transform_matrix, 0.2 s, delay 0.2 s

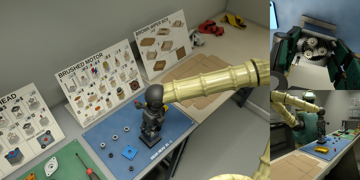R 535 -126 84, 1 1 -100, 31 -95 0, 56. Camera 113 147 890, 61 -28 -74, -40 -92 1
matrix: 0.952 0.307 0.009 0.535 0.307 -0.952 0.007 -0.126 0.010 -0.004 -1.000 0.084; gripper: 0.056

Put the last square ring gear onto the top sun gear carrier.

matrix: 0.949 0.315 0.009 0.535 0.315 -0.949 0.007 -0.127 0.010 -0.004 -1.000 0.084; gripper: 0.071
